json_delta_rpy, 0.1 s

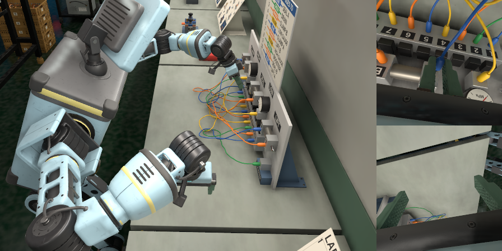R 406 -342 240, 0 33 -94, -100 1 0, 110. L 646 338 175, 50 -1 -87, 2 100 0, 12. Base. Camera 391 -944 912, 2 80 -60, 100 0 2

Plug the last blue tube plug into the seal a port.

{"left": {"position": {"x": 1.8, "y": -3.0, "z": -2.3}, "grip": 0.00}}
